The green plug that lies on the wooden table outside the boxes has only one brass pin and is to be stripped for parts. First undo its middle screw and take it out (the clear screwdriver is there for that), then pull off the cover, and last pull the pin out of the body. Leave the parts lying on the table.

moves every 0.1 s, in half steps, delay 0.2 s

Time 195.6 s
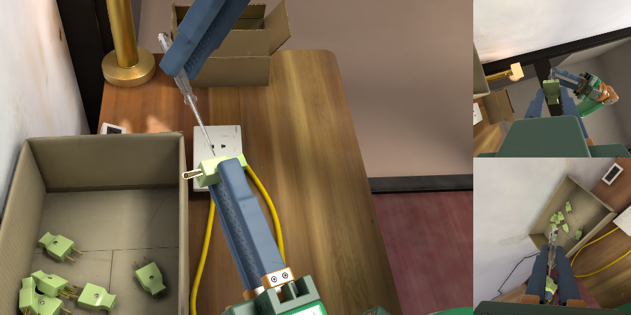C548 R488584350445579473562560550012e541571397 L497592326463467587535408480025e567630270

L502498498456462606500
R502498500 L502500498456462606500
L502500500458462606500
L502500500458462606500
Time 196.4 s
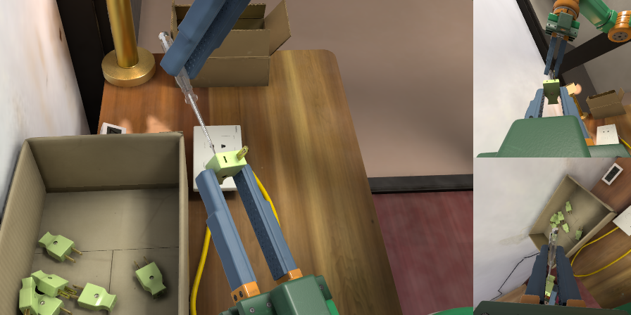C548 R488584350445579473562561550012e541571397 L497592326463468587571551548025e567630273

L500500498458462606500
R502500500 L502498498461464599500
L502498500476478563500
L502498500490492526500
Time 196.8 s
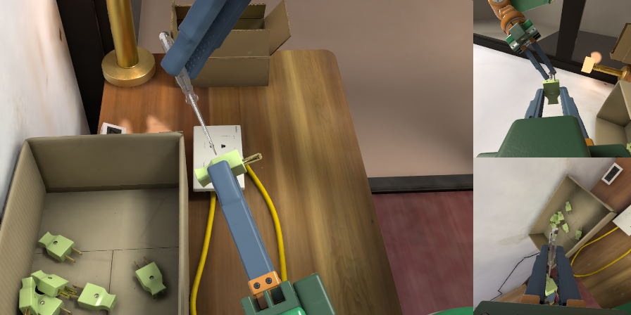C548 R488584350445579473562560550012e541571397 L497592326463468587509592538025e567629274

R502500498 L502500498499498504500
L502500498
hold
hold
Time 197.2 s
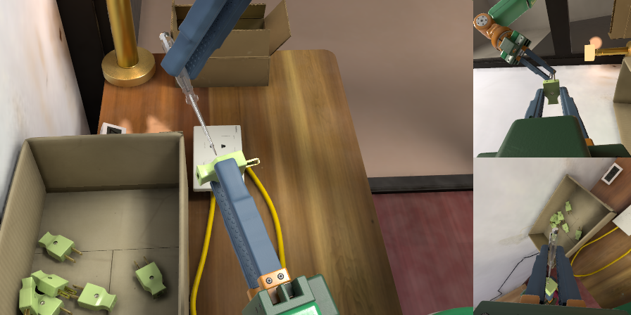C548 R488584350445579473562560550012e541571397 L497592326463468587489595530025e567630274

R505502493
R506504489 L502500500503502493500
R504502489 L502500500517516457500e499498506
R503500493 L502500498533530418500
L502498500542536398500
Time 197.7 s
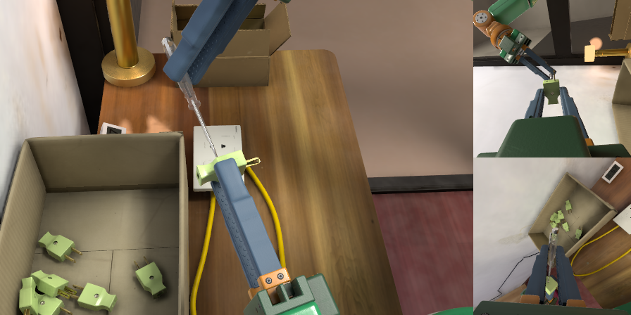C548 R489584349445579473562560550012e541571397 L497592326463468587495594533025e567630274

L502498500544538396500
R504498497 L502498500542538396500
L500500500542538394500
R501498496 L500500500544538394500
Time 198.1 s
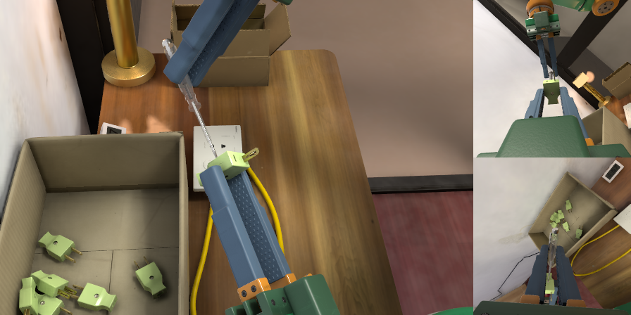C548 R489584348445579473562560550012e541571397 L497592326463467587566557549025e567629274

L502500502544538396500
L502500502544538396500
R502500498498500500500 L502498502544538394500
L500498502542540394500
